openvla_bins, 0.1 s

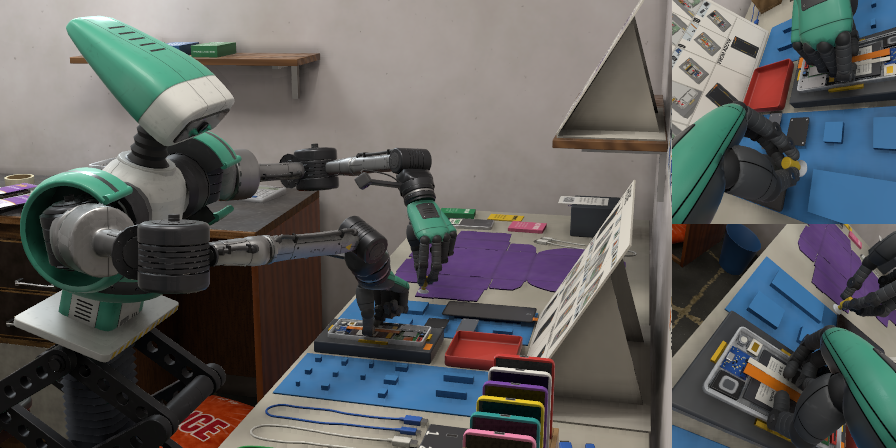R 66 185 1632, 2 97 26, 34 -25 91, 6, tips 17 32 106, 18 63 108, 6 43 74, -10 40 66, -22 39 59. L 161 96 1757, 2 97 25, -31 -23 92, 4, tips 15 -36 125, 24 -55 126, 6 -56 125, -10 -43 56, -22 -42 51. Base. Camera 614, -2 -97 -25

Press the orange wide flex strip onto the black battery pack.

128 128 127 128 128 128 16 128 128 128 128 128 128 128 128 128 128 128 128 128 128 128 128 128 128 128 128 128 0 128 128 128 128 128 128 128 128 128 128 128 128 128 128 128 128 128 128
